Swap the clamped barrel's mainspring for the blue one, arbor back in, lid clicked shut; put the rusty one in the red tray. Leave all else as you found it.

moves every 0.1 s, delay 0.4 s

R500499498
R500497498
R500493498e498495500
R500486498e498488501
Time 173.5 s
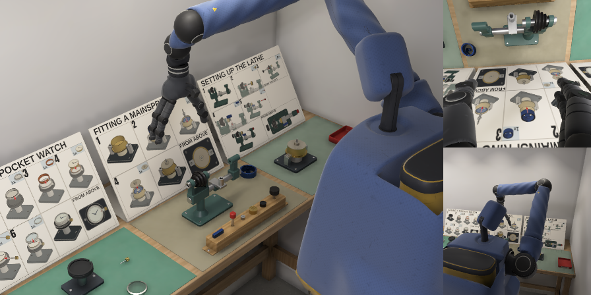C532 R467759702500600500422500437152t500408677i515590678m485590678e572653735

R500479498e498482501
R500475499e499480500
R500474499e499479499
R500475498e499480499
R500479498e498482500
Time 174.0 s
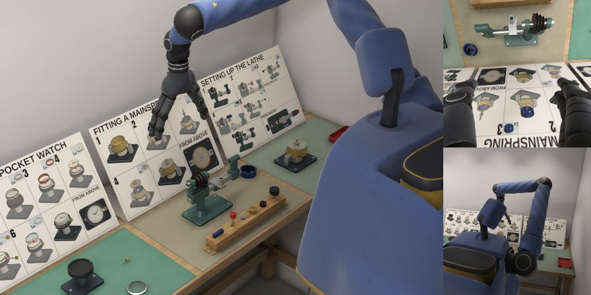C532 R467754702500600500422500437152t500408677i515590678m485590678e572650734

R500480498e498482500
R500479499e498482500
R500480498e498483501
R500480498e498483501
R500480498e498482501
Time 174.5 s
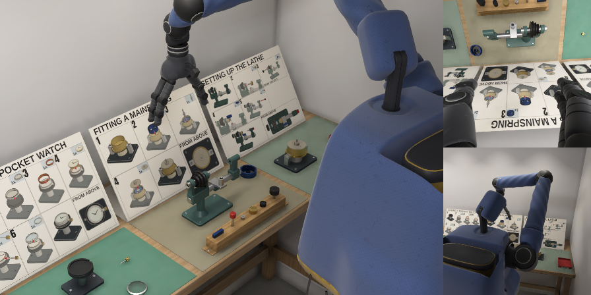C532 R467741702500600500422500437152t500408677i515590678m485590678e572636734

R500479498e498482501
R500479498e498482501
R499479498e498482500
R499480499e498482500
R500483498e497484502
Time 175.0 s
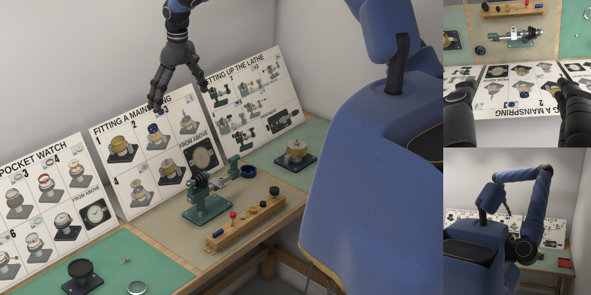C532 R467730702500600500422500437152t500408677i515590678m485590678e572625734

R500489498e497489503
hold
hold
hold
hold
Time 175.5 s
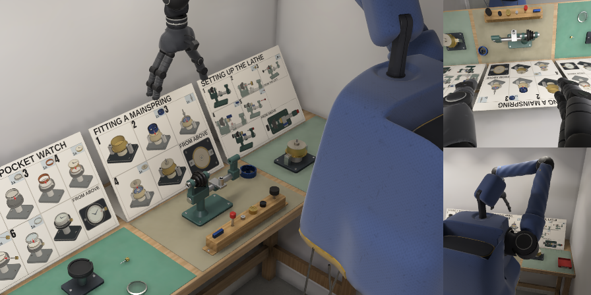C532 R467721702500600500422500437152t500408677i515590678m485590678e572615735

hold
B499501500
B494506500
B487514500
B480522500
B473530500
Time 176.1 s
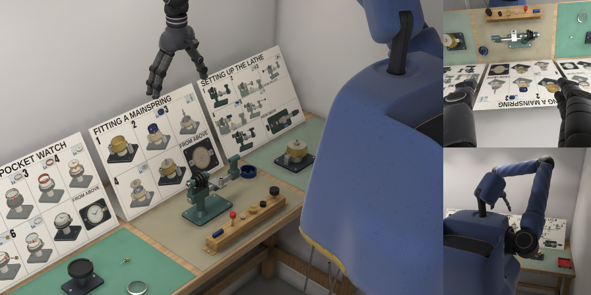C532 R467721702500600500422500437152t500408677i515590678m485590678e572615734

B467536500
B462542500
B459546500
B456548499
B455549500
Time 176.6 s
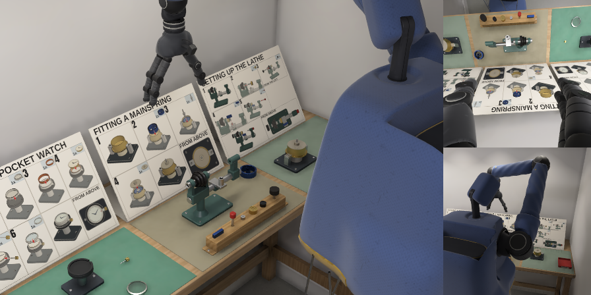C532 R465721687500600500422500437152t500408677i515590678m485590678e569615716

B455549500
B457547500
B461544500
B465539500
B470533500
